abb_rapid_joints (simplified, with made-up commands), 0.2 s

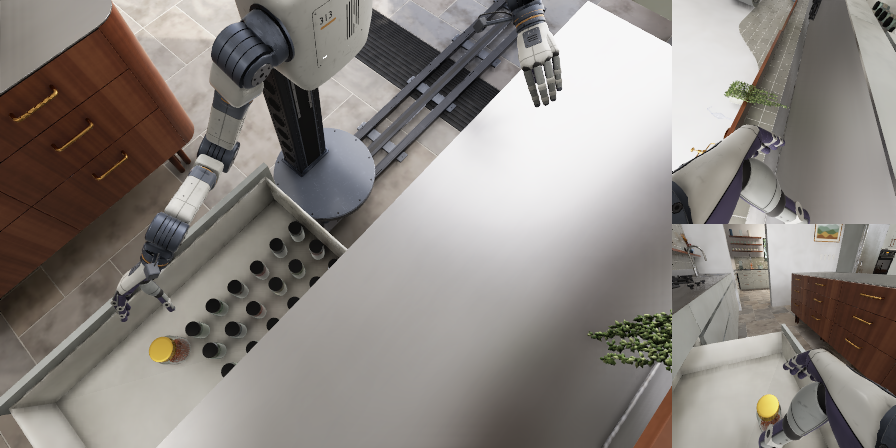R joints -17 19 67 112 -4 -74 82, 192 -755 854, 46 -42 -79, -59 -80 8, 92, tips 15 -7 124, 21 100 126, 4 101 125, -13 100 121, -28 100 105. L joints 71 81 -78 127 52 -23 0, 539 250 993, 64 0 -76, -44 82 -37, 95, tips 15 8 124, 21 -100 126, 4 -103 125, -12 -102 121, -27 -100 105. Torso joints 651. Camera 623 -508 1750, -26 23 -94, 73 68 -4
T_ROB_R: MoveAbsJ [-17.1,18.7,66.7,111.9,-4.1,-73.6,81.9], v10, fine, tool0;
T_ROB_R: g_MoveTo 92.1;
T_ROB_R: Set_thumb [15.1,-6.7,124.4];
T_ROB_R: Set_index [21.0,100.2,125.6];
T_ROB_R: Set_middle [4.2,100.6,125.5];
T_ROB_R: Set_ring [-12.5,100.5,121.4];
T_ROB_R: Set_little [-28.2,100.2,104.6];
T_ROB_L: MoveAbsJ [71.3,81.2,-77.8,126.8,51.8,-23.2,0.2], v10, fine, tool0;
T_ROB_L: g_MoveTo 94.9;
T_ROB_L: Set_thumb [15.2,8.5,124.0];
T_ROB_L: Set_index [20.9,-100.2,126.0];
T_ROB_L: Set_middle [3.5,-102.7,125.4];
T_ROB_L: Set_ring [-12.0,-102.3,121.2];
T_ROB_L: Set_little [-27.2,-99.8,104.7];
Set_torso [651.4];

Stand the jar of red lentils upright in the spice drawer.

T_ROB_R: MoveAbsJ [-17.2,18.8,67.0,112.7,-3.8,-74.4,81.6], v30, fine, tool0;
T_ROB_R: g_MoveTo 92.6;
T_ROB_R: Set_thumb [14.7,-7.0,124.8];
T_ROB_R: Set_index [21.0,100.7,125.7];
T_ROB_R: Set_middle [4.2,100.6,125.6];
T_ROB_R: Set_ring [-12.5,100.7,121.4];
T_ROB_R: Set_little [-28.2,100.3,104.7];
T_ROB_L: g_MoveTo 95.2;
T_ROB_L: Set_thumb [15.9,8.8,124.4];
T_ROB_L: Set_index [20.3,-102.5,125.2];
T_ROB_L: Set_ring [-12.0,-102.4,121.1];
T_ROB_L: Set_little [-27.6,-101.8,103.5];
